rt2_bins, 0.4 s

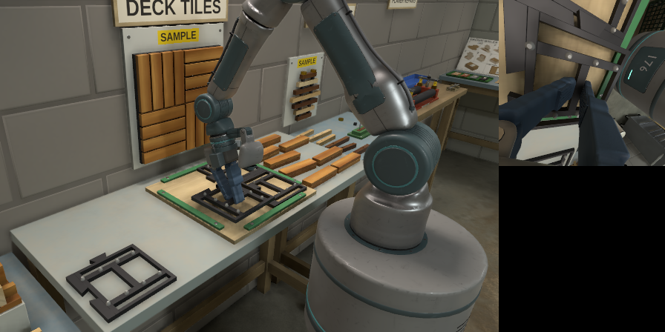R 405 65 54, -37 -1 -93, -93 -2 38, 13. Base. Camera -194 740 582, 58 -69 -43, -75 -66 5

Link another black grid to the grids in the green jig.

0 128 127 120 129 129 125 232 128 128 128
